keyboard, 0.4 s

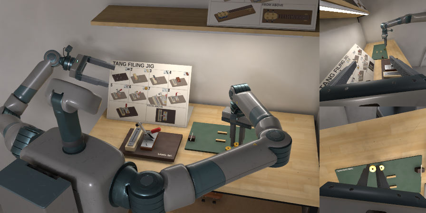R 271 1045 1255, 1 100 0, -83 0 56, 24. L -274 810 1496, 94 34 -8, -12 8 -99, 128. Base. Camera 1114, -3 55 83, 100 6 0

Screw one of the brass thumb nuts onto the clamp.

R> a89 r7 s30 q15 x7
